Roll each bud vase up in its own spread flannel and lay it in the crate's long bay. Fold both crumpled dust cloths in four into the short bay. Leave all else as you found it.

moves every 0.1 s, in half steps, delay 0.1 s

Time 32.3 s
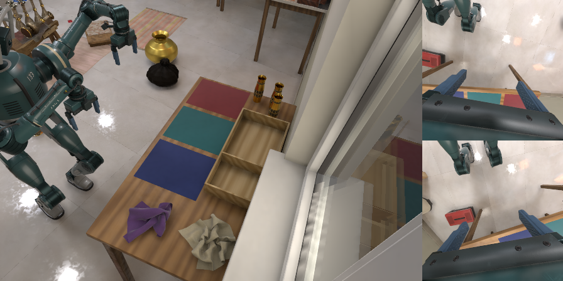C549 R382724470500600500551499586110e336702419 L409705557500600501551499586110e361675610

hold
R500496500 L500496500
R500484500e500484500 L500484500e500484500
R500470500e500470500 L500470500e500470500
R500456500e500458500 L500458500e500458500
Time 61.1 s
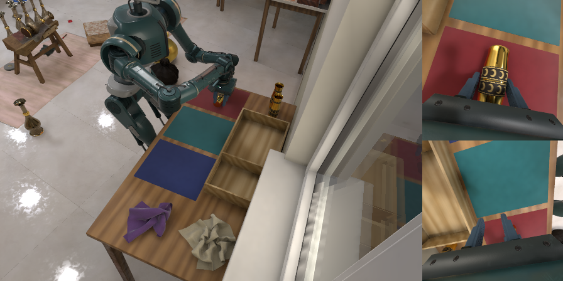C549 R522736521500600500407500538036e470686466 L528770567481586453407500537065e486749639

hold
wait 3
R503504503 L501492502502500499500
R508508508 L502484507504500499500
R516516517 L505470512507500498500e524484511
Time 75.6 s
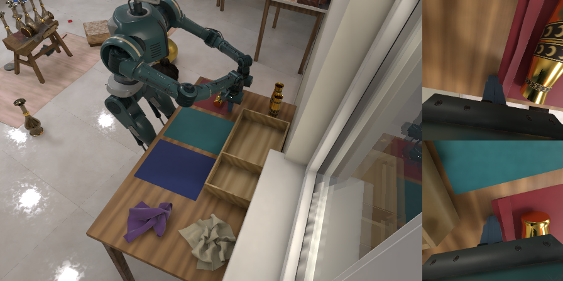C549 R540771546500600500407500537000e483706496 L555771582500600500407500537000e512723642

hold
hold
hold
R500494500 L499494502
R498486499 L499488502
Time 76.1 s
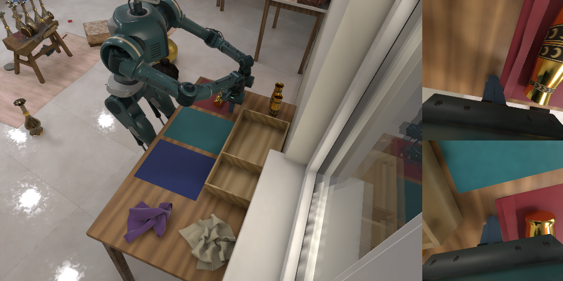C549 R541771545501600500407500537000e484706497 L557771581500600500407500537000e513723641

R492480498 L496482507
R486480496 L491480512
R490488497 L493488511
R496496499
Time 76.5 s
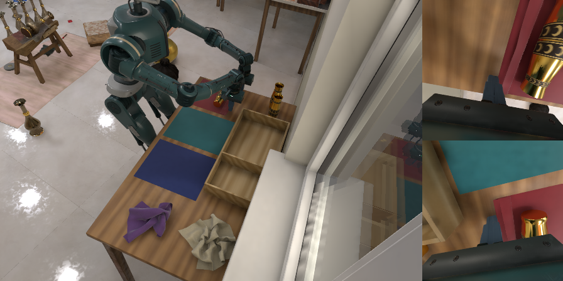C549 R539767545501600500407500537000e483704494 L555767583500600500407500537000e513722643

hold
L500500500
R496500499500500500540 L498498501500500500540
R484498498498500499540 L490498514500500500540
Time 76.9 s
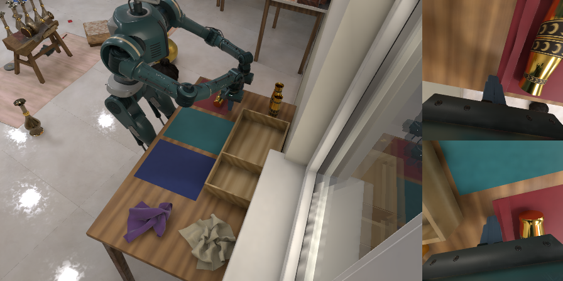C549 R539767545501600500407500537000e483704494 L555767583500600500407500537000e513722643

R470496496498502499540 L482500526501500498540
R466498495500502500540 L480502530499500498535
R471504494501500498500 L483504524
R480512497 L489512516
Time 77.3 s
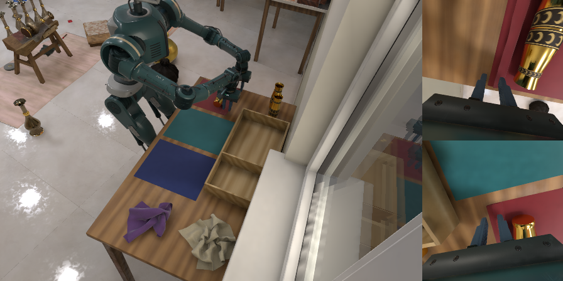C549 R533767544501600500407501538031e481705488 L552768588502600500407502537036e510723650

R490518497 L496518507
R496518499 L499518502
R500512500 L500512500
hold
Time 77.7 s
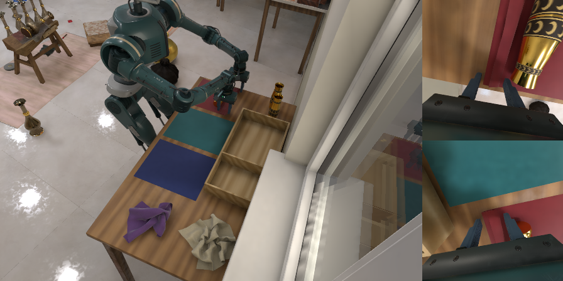C549 R531770543502600500407502537048e480707488 L551771589501600500407501537048e509725651

L500502500
R500500500
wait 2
R500502500 L500502500
R500506500 L500504500
L500504500
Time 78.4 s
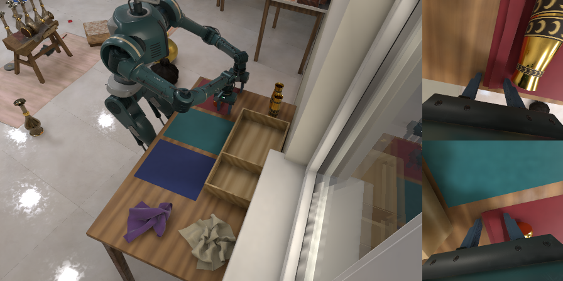C549 R531771543502600500407502537048e480707488 L551772589501600500407501537048e509725651

L500504500
R500502500
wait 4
R502502501 L500500500
R504502499 L504500499
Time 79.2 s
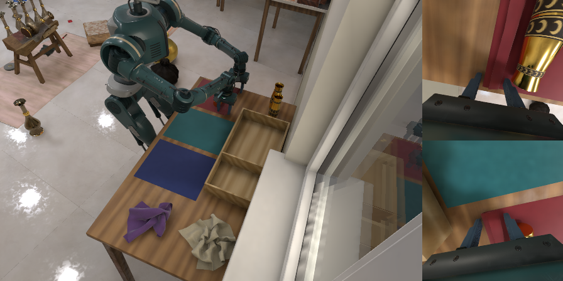C549 R531771543502600500407502537048e480707488 L551772589501600500407501537048e509725651

R509502496 L509502496
R512500495 L512500495
R512500495 L512500495
R512500495 L509500496
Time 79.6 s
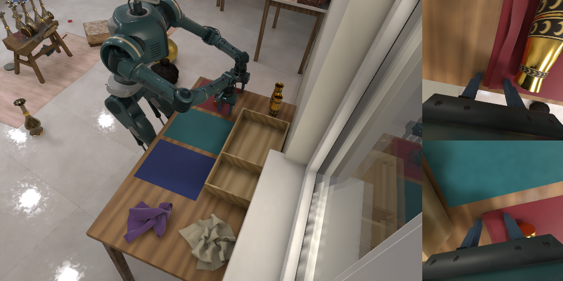C549 R533771543501600500407501537048e480707489 L553772589501600500407501537048e509724649

R511502497 L509500496
R511500497 L512502495
R510500494 L512502495
R510502494 L509502496
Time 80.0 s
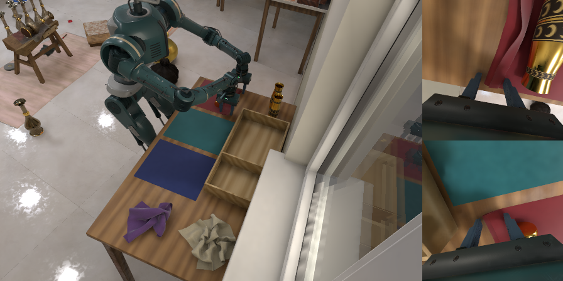C549 R535771542502600500407501537048e481707490 L555772588501600499407501537048e510724647

R511502497 L509502496
R512502495 L511500497
R510502494 L511500497
R507502496 L507502498
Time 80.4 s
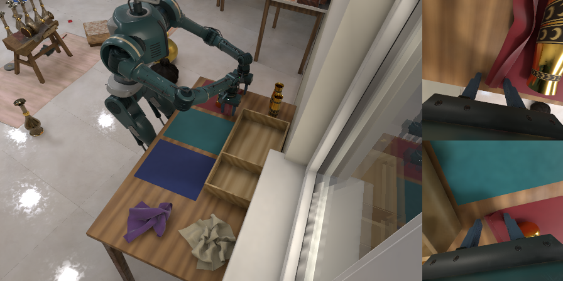C549 R537771541502600500407501537049e481706491 L557772587501600500407501537048e511724646

hold
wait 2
R500500500 L500500500
hold
hold
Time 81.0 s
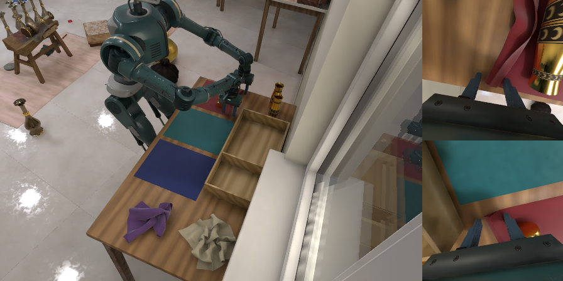C549 R538771541502600500407502537048e481706491 L557772587501600499407501537048e511724646

L502498501
R505500497 L507500498
R509500496 L509500496
R512500495 L510500494
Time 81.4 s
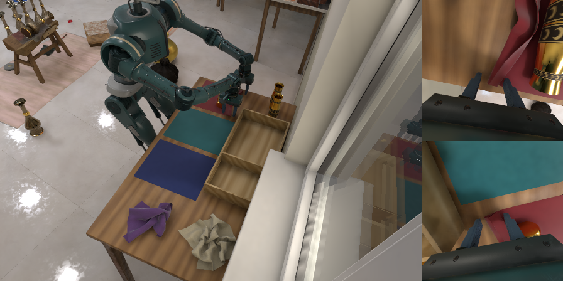C549 R539771540502600500407502537048e482706491 L558772586501600499407501537048e512723645

R512500495 L512500495
R514500495 L512500493
R514500495 L512500493
R512500495 L514500495
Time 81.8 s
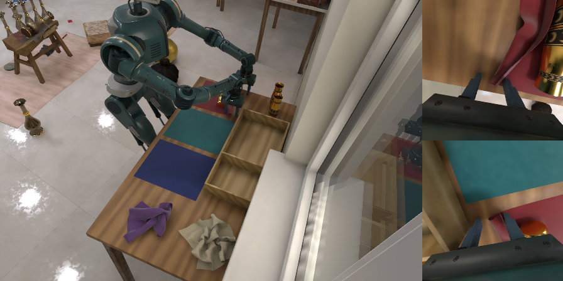C549 R541771540502600500407502537048e482706492 L561772585501600499407501537048e512723643

R509500496 L511500497
R507500498 L507500498
hold
hold
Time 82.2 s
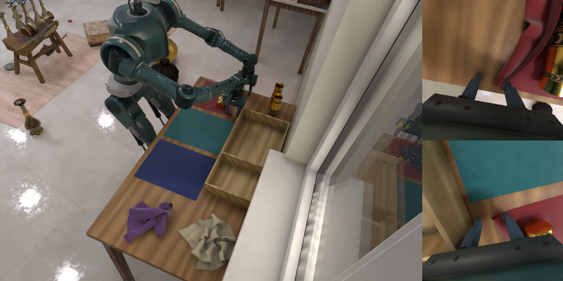C549 R543771539502600500407502537048e483706493 L563772585501600499407501537048e513722641

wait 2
R500494500 L498494499
R498488499 L498488501
R498484501 L499484502
R498486501 L498486499
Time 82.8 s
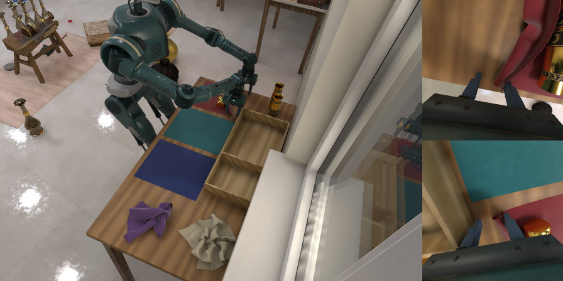C549 R543769539502600500407502537048e483705493 L562770585501600499407502537048e513722642

L498492499
R500498500
hold
hold
R495500503500500500496 L495500503500500500496
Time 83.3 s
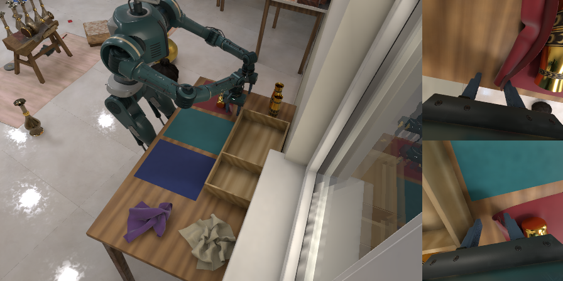C549 R543768539502600500407502537048e483705493 L562769585501600499407502537048e513721642

R491500504 L491500504
R486500505 L488500505
R486500505499500502496 L488500505
R488500505 L488500505
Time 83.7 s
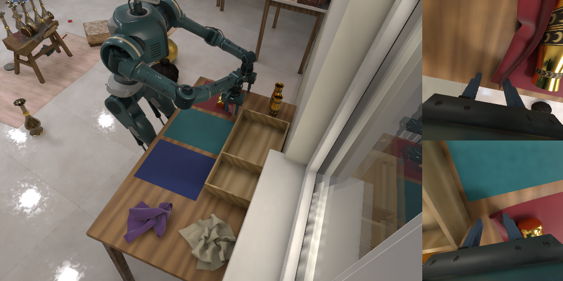C549 R540768540501600500407502537040e482705492 L560768586502600499407502537044e512722644

R488500505500500500496 L488500505500500500496
hold
R498500499500500500496 L498500501500500500496
hold
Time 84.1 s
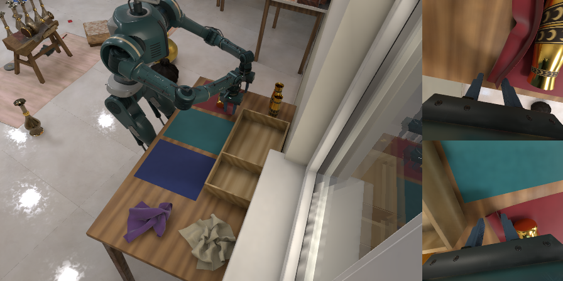C549 R539768540501600500407502537032e482705491 L558768586502600499407502537036e512723645

R499500502500500500496 L500500500500500500496
hold
R500500500500500500496 L500500500500500500496
hold
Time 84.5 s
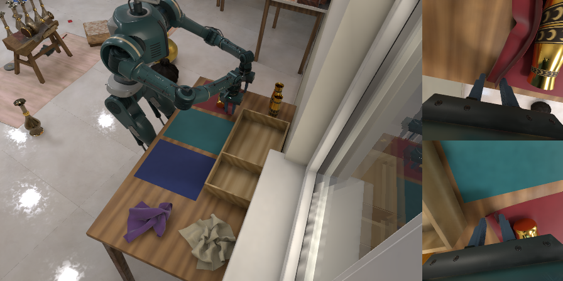C549 R539768541502600499407502538024e482705491 L558768587502600499407502537028e512723645

R500500500500500500496 L500500500500500500496
hold
R500500500500500500496 L500500500500500500496
hold
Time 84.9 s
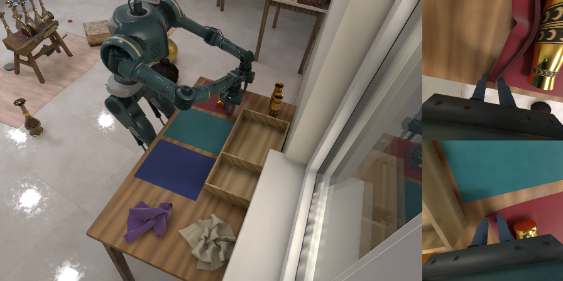C549 R539768541501600499407502537016e482705491 L558768587502600499407502537020e512723645

R500500500500500500496 L500500500500500500496
hold
R500500500500500500497 L500500500500500500496
hold
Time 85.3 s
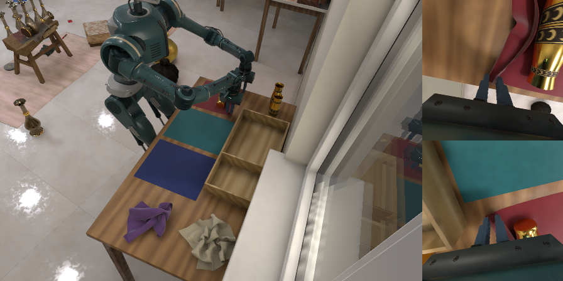C549 R539768541501600499407502538009e482705491 L558768586502600499407502537012e512723645

R500500500500500500497 L500500500500500500497
hold
R500500500500500500497 L500500500500500500497
hold
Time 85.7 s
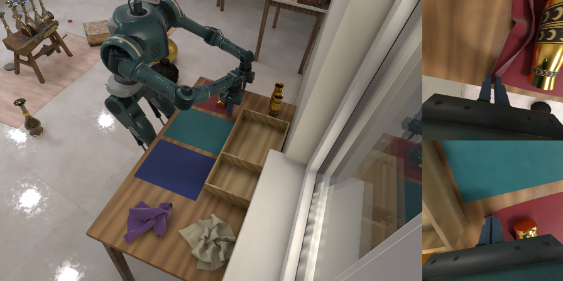C549 R539768541501600499407502538002e482705491 L558768586502600499407502537002e512723645

L500500500500500500497
R500500500500500500506
hold
L500500500502500501506
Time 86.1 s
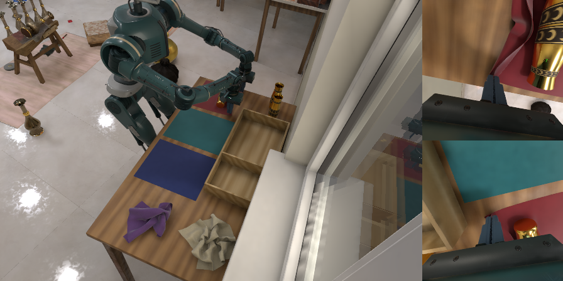C549 R539768541501600499407502538002e482705491 L558768586502600499407502537002e512723645

R502496501 L500496500
R502490499 L504490499
R507480496 L509480498499500502500
R510472494 L511472497
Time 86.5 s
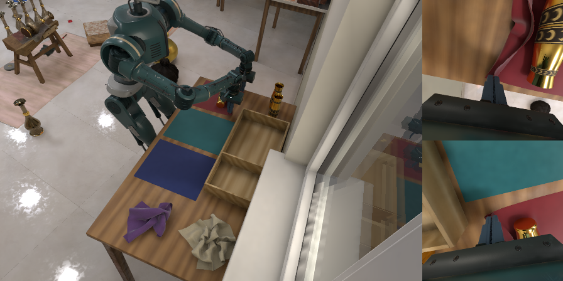C549 R539766540501600500407502538002e482704491 L559766586501600500407501537002e513722644

R510464492499500502500 L511464497
R508460494 L511460499
R502458499 L506460500
R498458501501500498500 L498460501
